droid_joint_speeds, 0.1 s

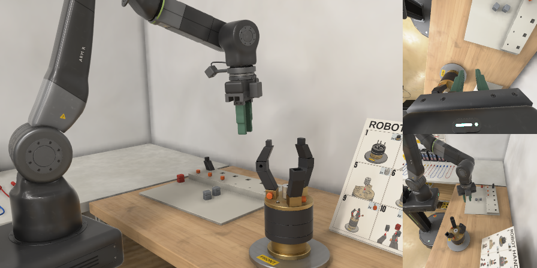R joints 20 28 84 -2 66 56, 486 -229 260, 1 -3 -100, 97 25 1, 26. Torso joints 529. Base. Camera -393 -896 466, 72 67 -19, 67 -74 -4

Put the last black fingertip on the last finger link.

[-0.51, 0.26, -0.15, -0.04, -0.02, 0.73, 0.76, 0.000, 0.000, 0.000, 0.00]
